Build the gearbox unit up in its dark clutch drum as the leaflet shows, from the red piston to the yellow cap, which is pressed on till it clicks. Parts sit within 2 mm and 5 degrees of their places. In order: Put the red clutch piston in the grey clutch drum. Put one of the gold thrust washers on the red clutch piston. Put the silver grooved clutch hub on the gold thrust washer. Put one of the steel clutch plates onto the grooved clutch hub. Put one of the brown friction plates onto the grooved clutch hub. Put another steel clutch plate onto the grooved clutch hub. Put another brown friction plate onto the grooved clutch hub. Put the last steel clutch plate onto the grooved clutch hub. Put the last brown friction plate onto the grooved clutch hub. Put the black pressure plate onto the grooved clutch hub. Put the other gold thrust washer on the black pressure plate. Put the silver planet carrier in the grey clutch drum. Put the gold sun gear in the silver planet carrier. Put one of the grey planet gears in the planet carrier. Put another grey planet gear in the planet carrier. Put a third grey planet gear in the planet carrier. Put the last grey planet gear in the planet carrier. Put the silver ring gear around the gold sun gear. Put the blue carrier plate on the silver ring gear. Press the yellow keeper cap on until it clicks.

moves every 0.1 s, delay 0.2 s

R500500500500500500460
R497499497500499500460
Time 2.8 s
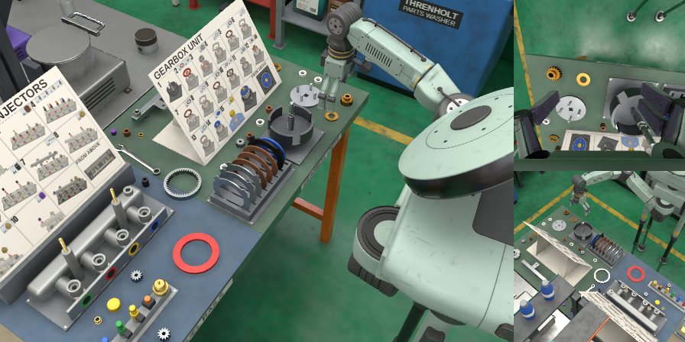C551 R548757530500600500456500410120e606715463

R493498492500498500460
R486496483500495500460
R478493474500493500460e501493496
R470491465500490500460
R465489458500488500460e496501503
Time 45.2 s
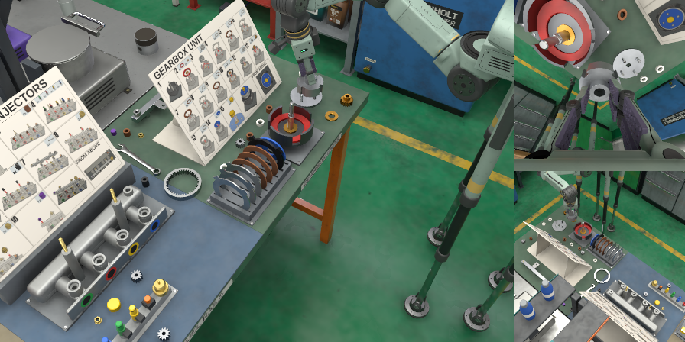C551 R532746534525597505482500598032e585710585

B488511500
hold
hold
hold
hold
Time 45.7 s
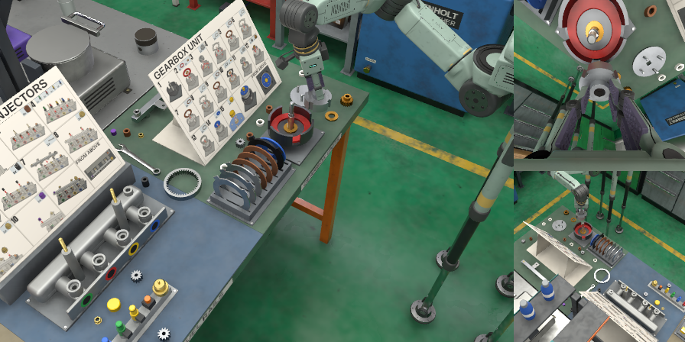C551 R535746525526597505482500598032e587710577

hold
hold
R500492500e502492497
R499484500500501500500e505484494
R497473499500504500500e507475487
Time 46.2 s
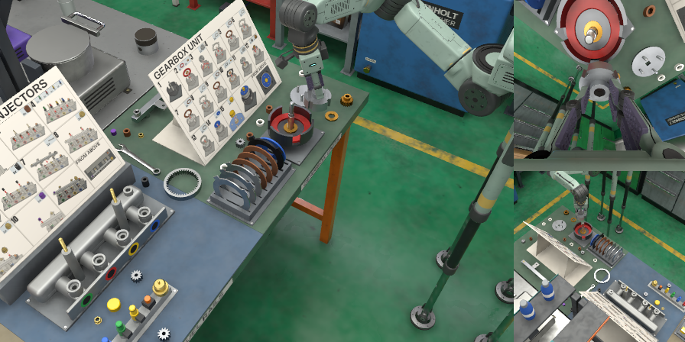C551 R535745525526597505482500598032e587709577

R494466497500508500500e508470481
R488472495500514501500e502477480
R483484493500520501500e495489483
R478498492500526500500e488505488
R475507491500529500500e484513491
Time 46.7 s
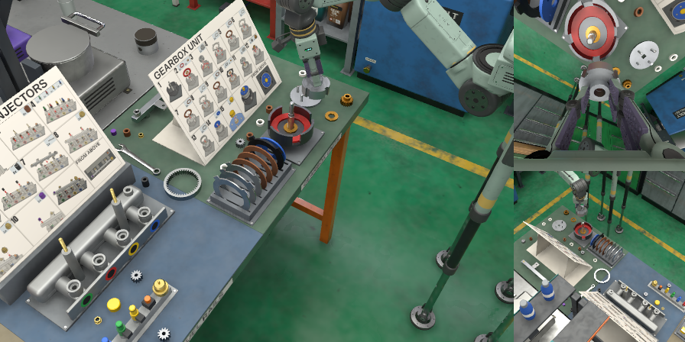C551 R531732524526597500499500600032e588698569

R476512491500528500500e487511493
R480511492501524500500e492506494
R486507495500516500500e495503495
R491504497500510501500
R496502498500505501500
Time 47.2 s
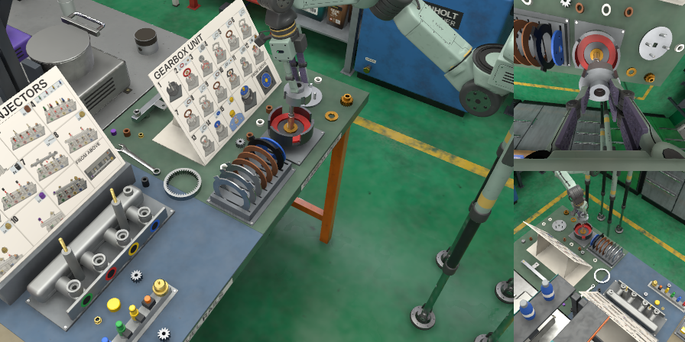C551 R519736519524596488546499589032e582703565

hold
hold
hold
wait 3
R501503501
R501509502
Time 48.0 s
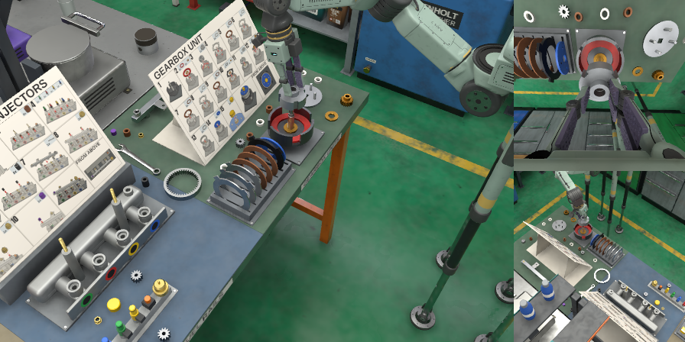C551 R517737519522597487552500586032e582703565

R500518501
R500525501
R500524500e500508508
R500518500e501504505
R500512500
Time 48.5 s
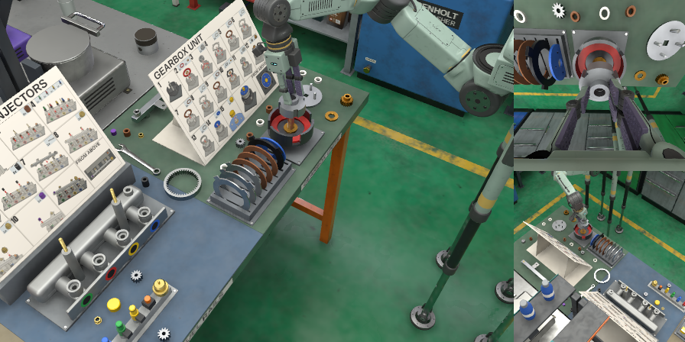C551 R517748519522597487552500586032e582707569

R500511500
R500512501
R501514501
R500516500
R500516500e500505503
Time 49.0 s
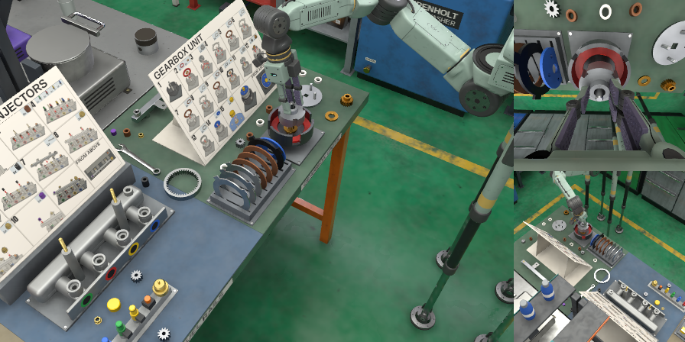C551 R517755519522597487551500586032e582709571

R501514500e500503503
R501510500e500503503
R501505500e500502501
hold
hold
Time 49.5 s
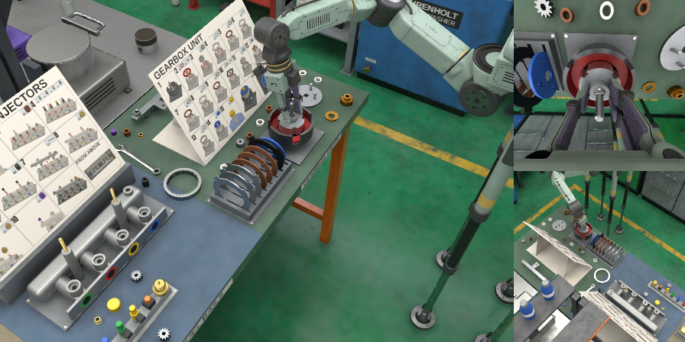C551 R517763519522597487552500586032e582712573

hold
R501500500500500500510
hold
hold
hold
hold
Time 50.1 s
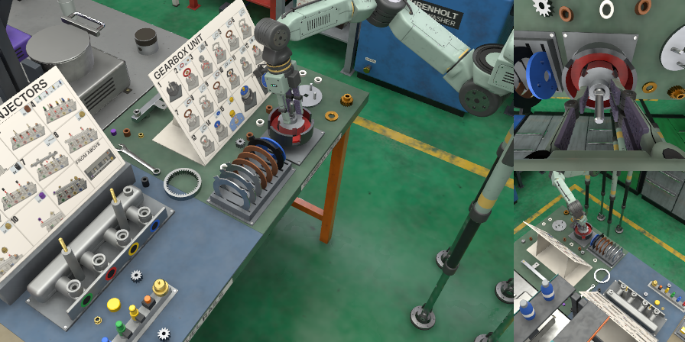C551 R518763519522597487552500586042e582713573

hold
R500494500
R500486500
R500474500e501489493
R500464500500500500471e502484490
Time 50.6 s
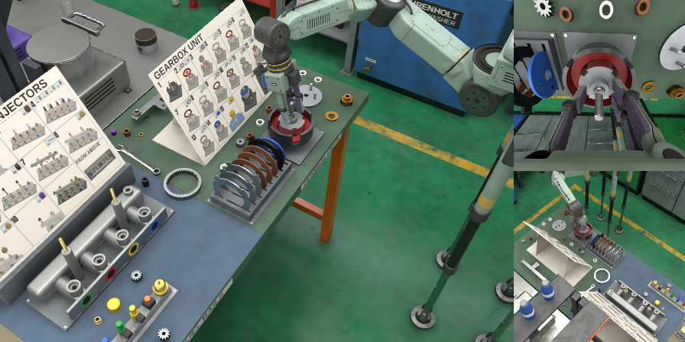C551 R517760519522597486552500586043e582712572

R501460504501500501500e503485492
R501463511503500504500e505491499
R502475523506501508500
R505488536508502512500e523493525
R506495548511502517500e533497537
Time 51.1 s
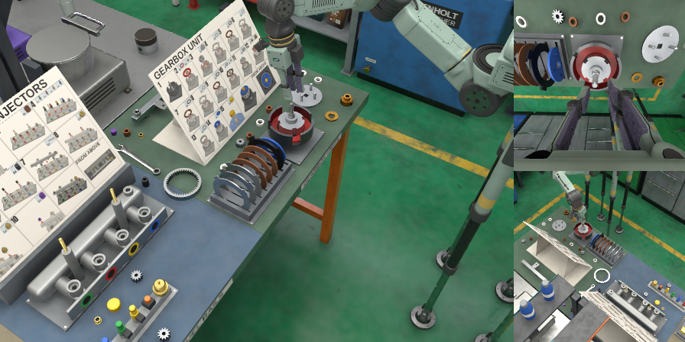C551 R518742524515598491552500585022e586705572

R506499555513502520500e537505542
R507500558514502521500e542507542
R507501559514502521500e542513540
R508500559515503521500e544514536
R507500557514503520500e547511530
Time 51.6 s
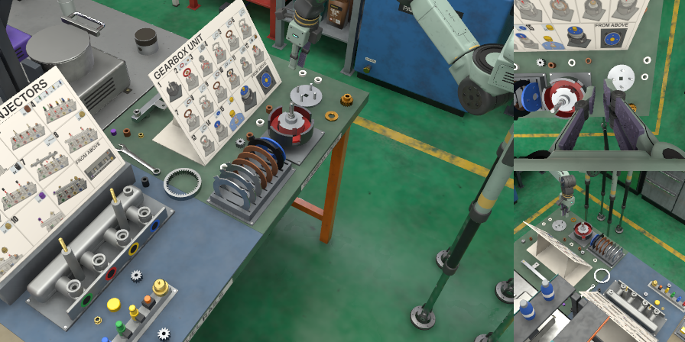C551 R522741551482598513555499583014e602706589

R507500558514502520500
R508500558514502520500e546526528
R507499551513502519500e539530523
R505500542510502516500e534522515
R503500528507502510500
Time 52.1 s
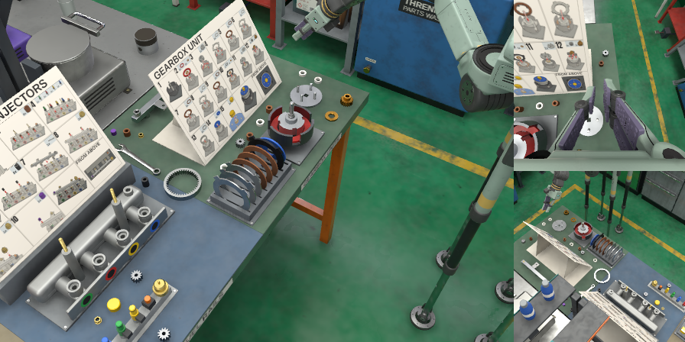C551 R527740585447574540560500580014e632719608

R502500517505501506500
R501500508
R501501503501500501500
hold
hold
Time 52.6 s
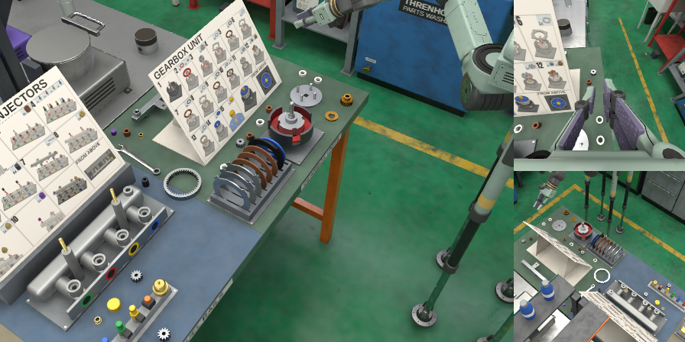C551 R528740594440565546561500579014e640723611

hold
B500501500
B498505500
B496509500
B494512500
B493515500
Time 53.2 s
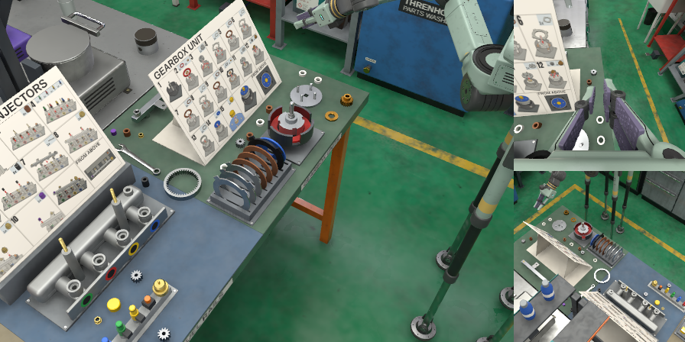C551 R527740592439564547561500579014e640723609

B492519500
B491522500
B489525500
B487528500
B486531500
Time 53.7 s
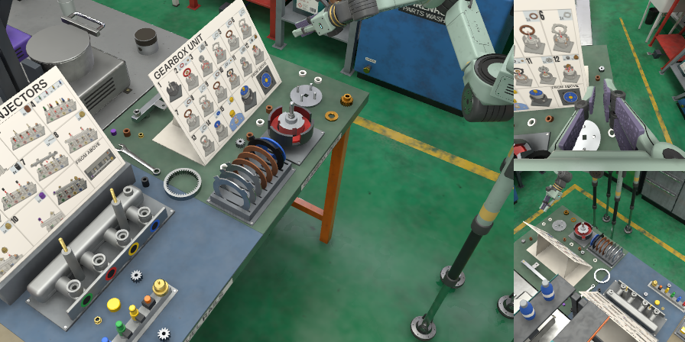C551 R526740582439564547561500579014e639723600

B485533500
B484536500
B484537500
B483539501
B482541501
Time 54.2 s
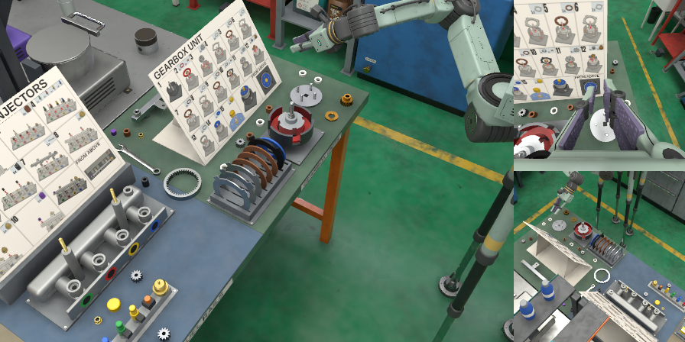C551 R523740560439564547561500579014e635723577

B481542500
B481543500
B481543500
B481544500
B481544500
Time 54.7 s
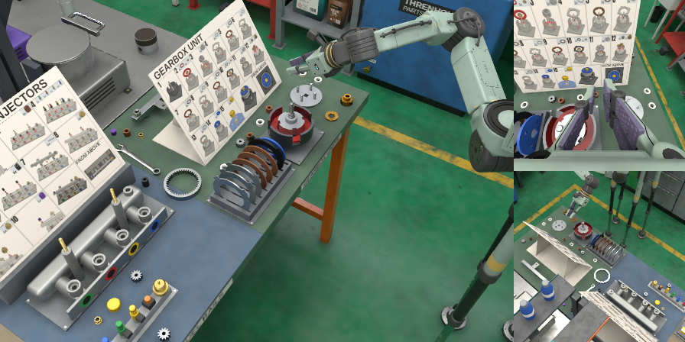C551 R520740537439564547561500579014e632723557

B480544500
B480543500
B481543500
B482542500
B482541500
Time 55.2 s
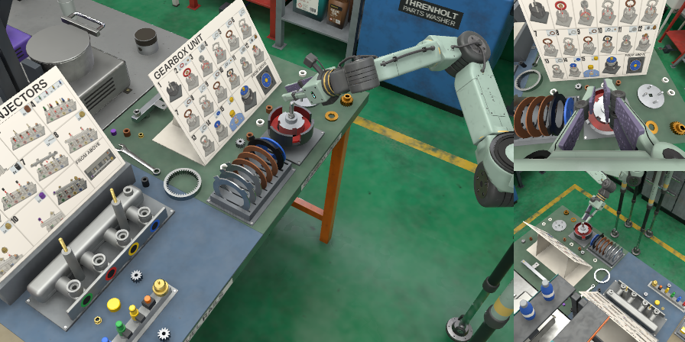C551 R516740511439564547561500579014e629723530

B483539500
B483538500
B484536500
B485534501
B486531500
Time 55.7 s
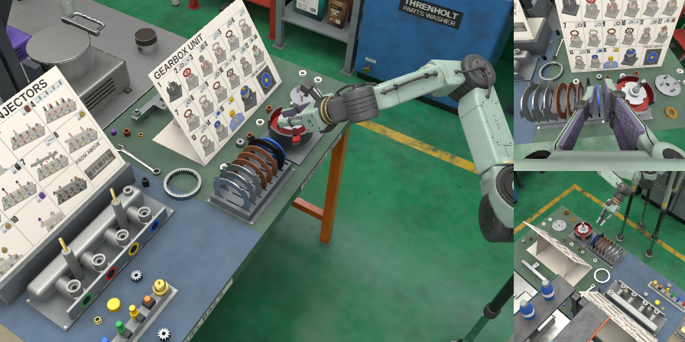C551 R513740487439564547561500579014e626723506

B487528500
B489525500
B491522500
B492519500
B493516500
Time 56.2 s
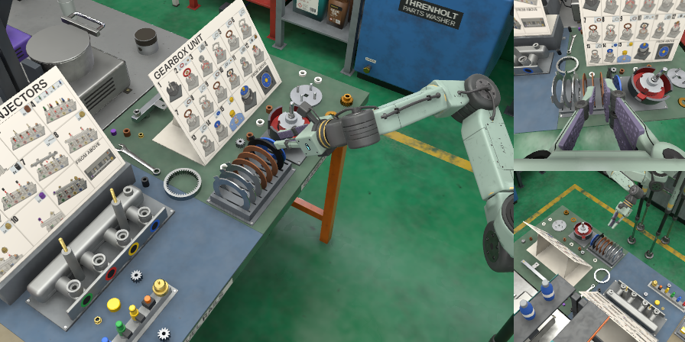C551 R511740470439564547561500579014e623723488

B494513500
B495509500
B497505500
hold
hold
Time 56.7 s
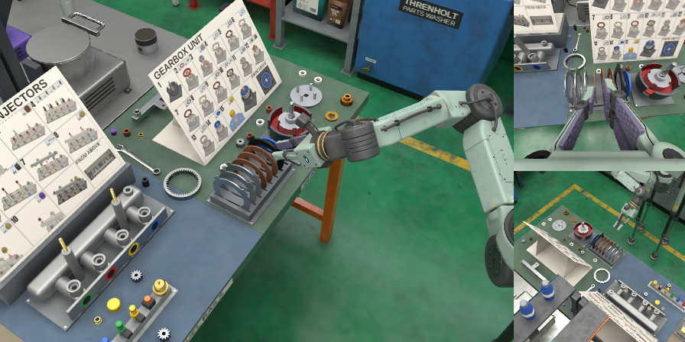C551 R510740462439564547561500579014e622723479

hold
hold
hold
R501505501500499500500
R501512501500497500500
R502521502500496500500
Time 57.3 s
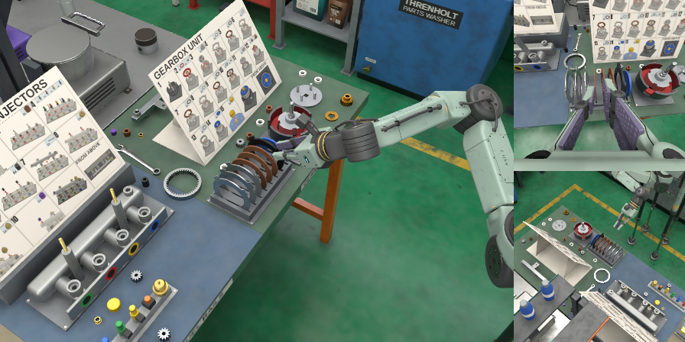C551 R510741462439564546560500580014e622723479

R502526503500495500500
R503523503500495500500
R502516502500496500500
hold
R500502500
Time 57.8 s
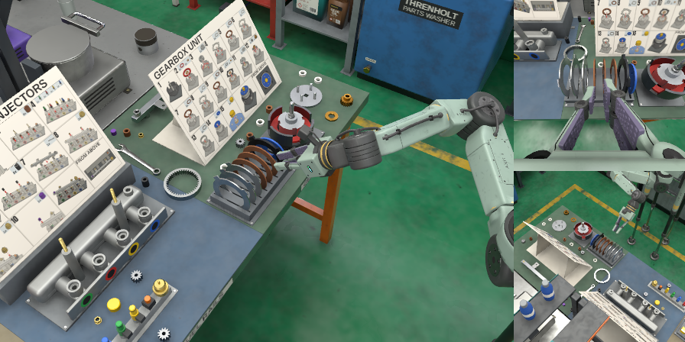C551 R511752463436564542554500584014e627731481

hold
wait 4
R496502498
R492505496
R484508493500500501500
R478511490
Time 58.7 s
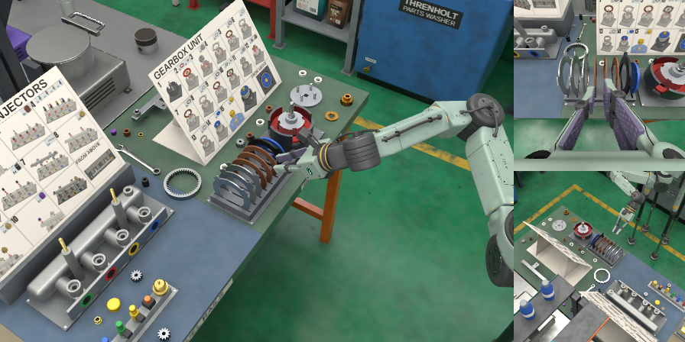C551 R509754462436565541553500585014e626732481

R476514491
R479514495
R484512501
R487511505
R491509506
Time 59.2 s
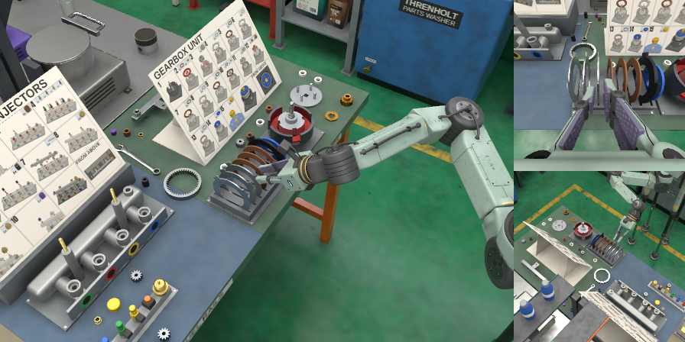C551 R498760459435564541554500584014e614735480

R494507504e497500499
R496503502
hold
hold
R501500500500500500486
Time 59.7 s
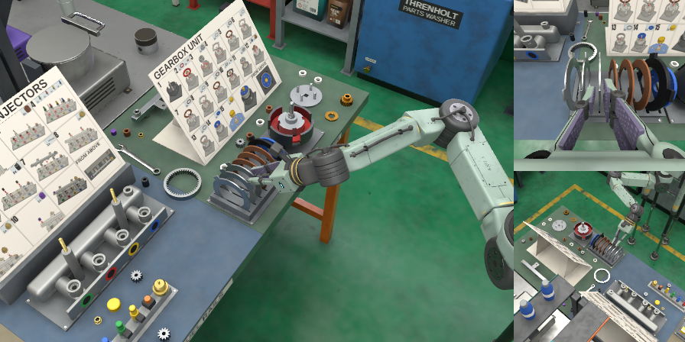C551 R495763461435564541553500585014e613736480

hold
hold
hold
hold
hold
hold
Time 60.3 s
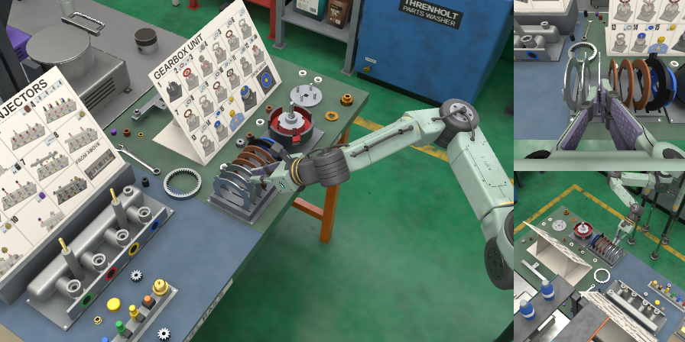C551 R495763461435564541553500584003e613736480

hold
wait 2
R500493500
R500484500
R499471500
R500459500
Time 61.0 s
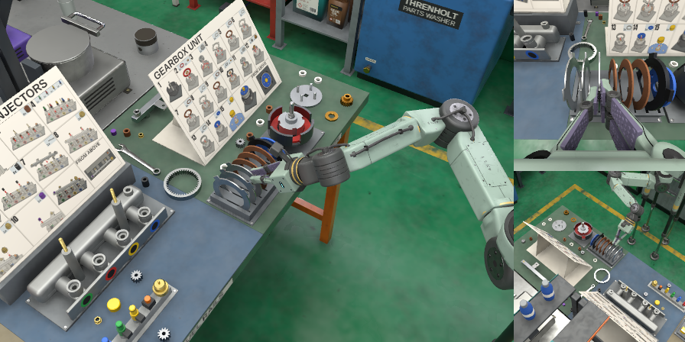C551 R495761461435564541554500584003e613734480

R500447500
R500442501501500500500
R501447502504500499500e496469490
R503456504507500497500e498469489
R506470509512500494500e496477490
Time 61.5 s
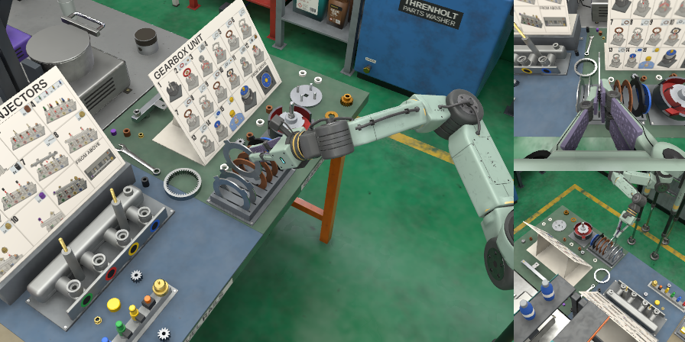C551 R495739462436565541553500585003e611724477

R508485513517500490500e492488493
R510498517522500487500e493492495
R512505520526500485500e492496496
R512508520527500485500e496494496
R513509521527500484500
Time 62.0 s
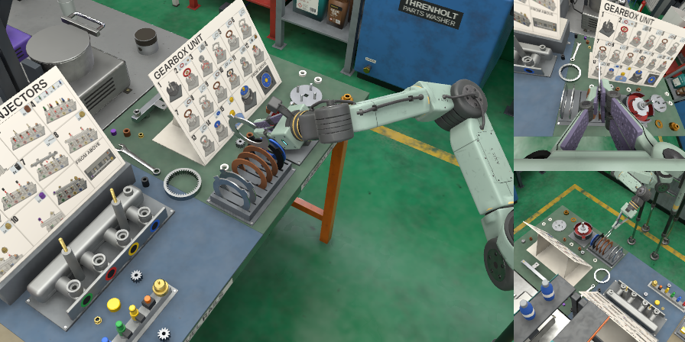C551 R499726468447560560550464579003e608714473

R515510524527501483500e502492497
R517512527528501483500e504499501
R519517531527500483500
R522519535526500483500
R525522539527500483500
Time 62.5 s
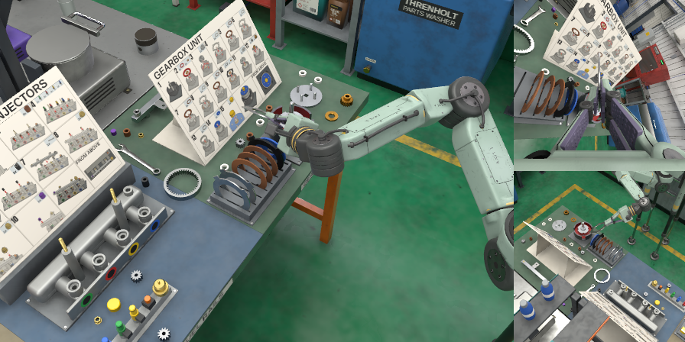C551 R508732482463535586530417547003e610710472

R525524539525500484500e516508507
R521523533520501487500e512514509
R516523525515501491500
R509528513509500495500
R503534504503500498500
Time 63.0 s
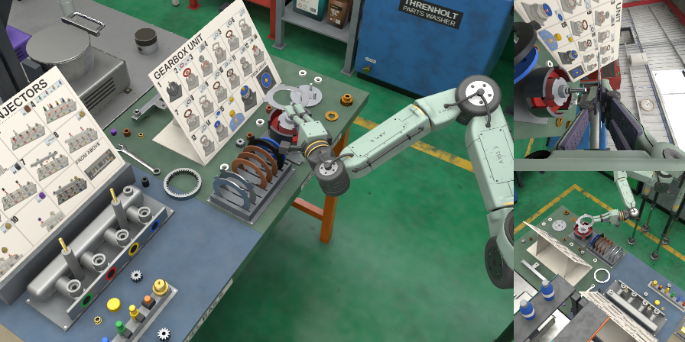C551 R520744501470504595503400505003e618712474

R500530501
R500520500
R501509500
hold
hold
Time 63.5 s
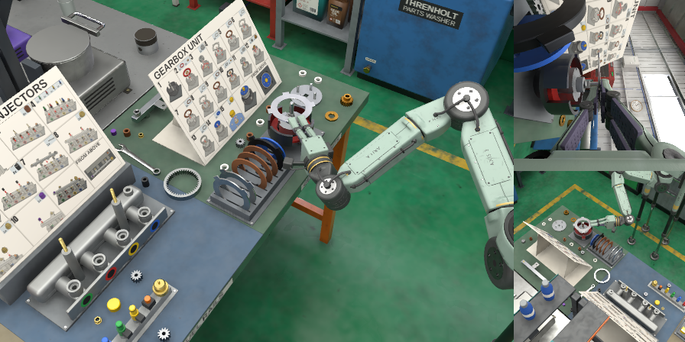C551 R522759503470500595500400500003e615718476

hold
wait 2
R500500499501500500500
hold
hold
R500499500
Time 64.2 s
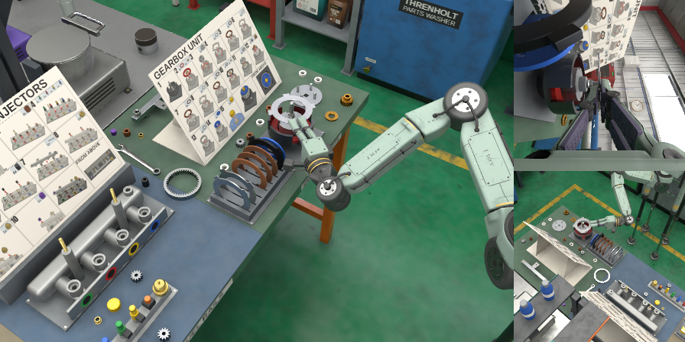C551 R522759503470500595500400500003e615718476

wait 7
R500504501498500500500
R500509501495500499500
R500514502493500499500
R500516501493499499500
R500514501
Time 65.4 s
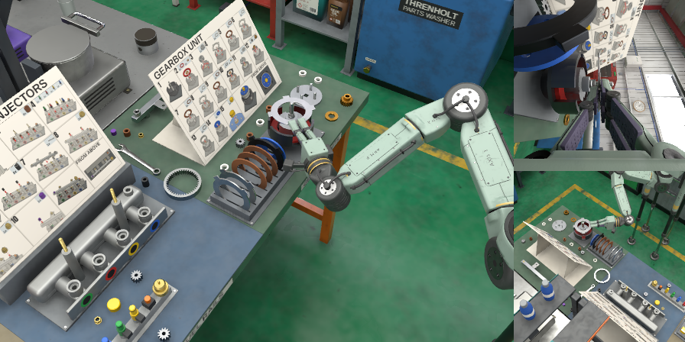C551 R522761503470504595499400504003e615719476

R500511500
R500510500
R500510500
hold
R500501500
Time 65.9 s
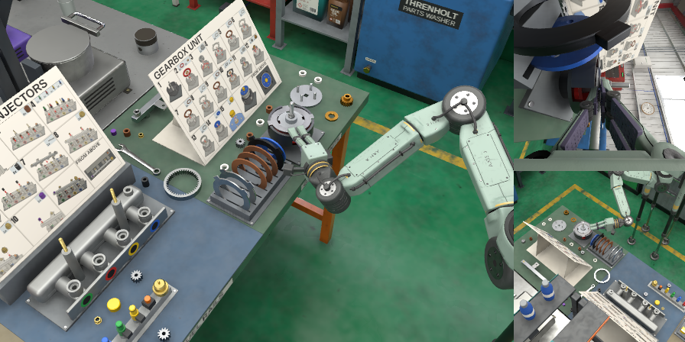C551 R522769504469510595498401510003e615723478

R500500500500500500500
hold
R500500500500500500510
R500501500500500500506
R500503500
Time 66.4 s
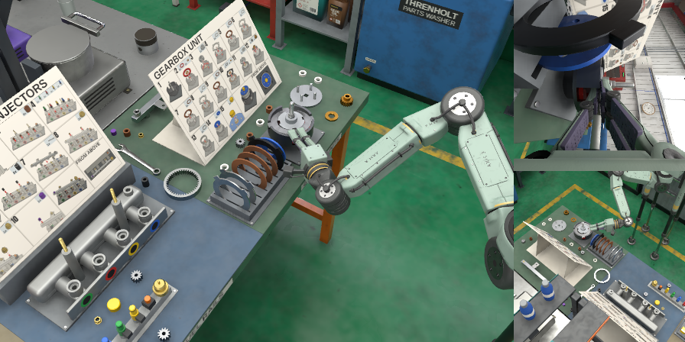C551 R522769504469511595498401511003e615723478

hold
hold
hold
R501500494
R503500488
R505499481
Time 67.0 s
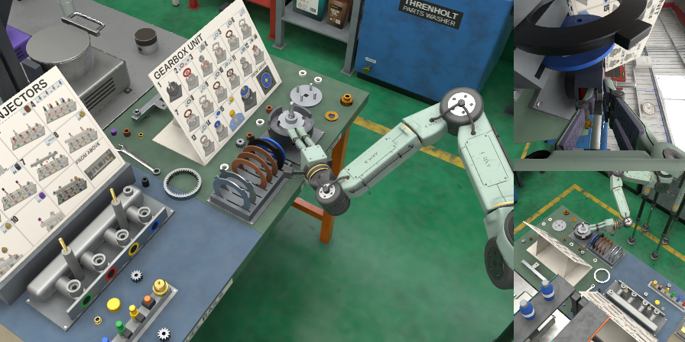C551 R522770504469511595498401511012e615724478

R505499477
R506499474499500501500
R506500473497501502503
R505497476493501504503
R503495483488501507503
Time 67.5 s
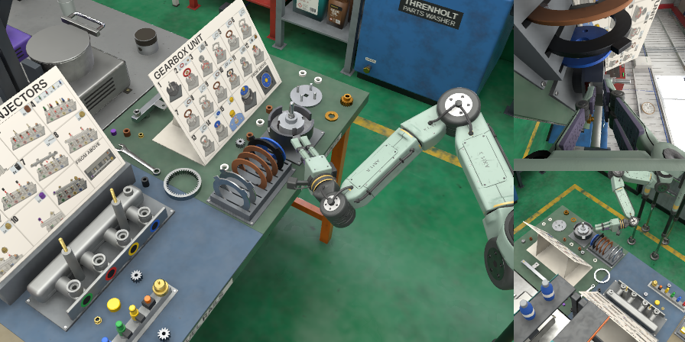C551 R524770491469511594499401512012e612724477

R501492490483501512500
R499490496479501515500e520499503
R498489498476501516500e524498503
R497488497475501516500e526510506
R497489497475501516500
